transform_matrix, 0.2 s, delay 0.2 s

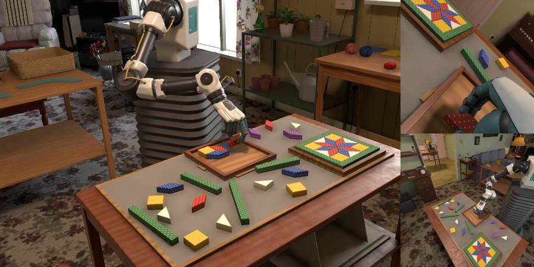R 424 -429 68, 0 0 -100, 94 -33 0, 23, tips 15 28 124, 23 64 124, 6 69 126, -10 42 56, -22 42 51. Base. Camera 863 -1629 656, -39 82 -41, 91 41 -5
matrix: 0.335 0.942 0.004 0.424 0.942 -0.335 0.002 -0.429 0.003 0.003 -1.000 0.068; gripper: 0.023; thumb: 0.015 0.028 0.124; index: 0.023 0.064 0.124; middle: 0.006 0.069 0.126; ring: -0.010 0.042 0.056; little: -0.022 0.042 0.051
base: 0.000 0.000 0.000

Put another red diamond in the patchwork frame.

matrix: 0.310 0.951 0.000 0.425 0.951 -0.310 0.001 -0.429 0.001 0.000 -1.000 0.062; gripper: 0.009; thumb: 0.015 0.038 0.122; index: 0.023 0.062 0.124; middle: 0.006 0.061 0.123; ring: -0.010 0.041 0.057; little: -0.021 0.041 0.052
